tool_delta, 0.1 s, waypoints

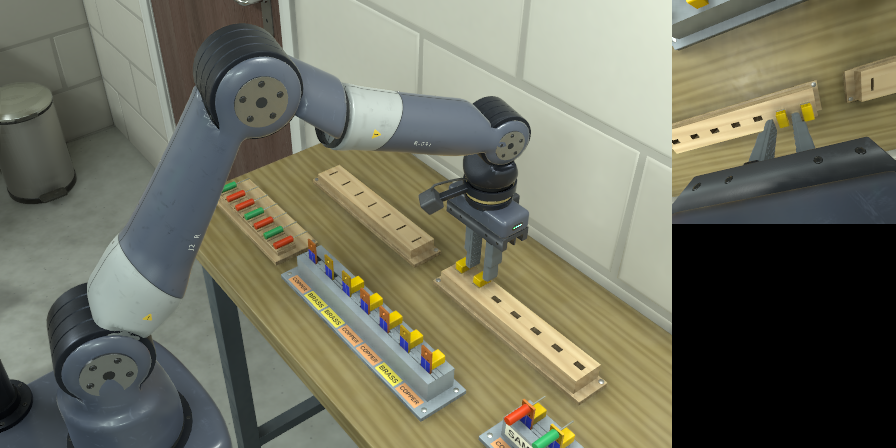R 174 762 848, 0 100 0, -57 0 82, 25. Base. Camera 827, -3 62 78, 100 4 0

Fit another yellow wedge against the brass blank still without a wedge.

R496498516500499500500 B500500500
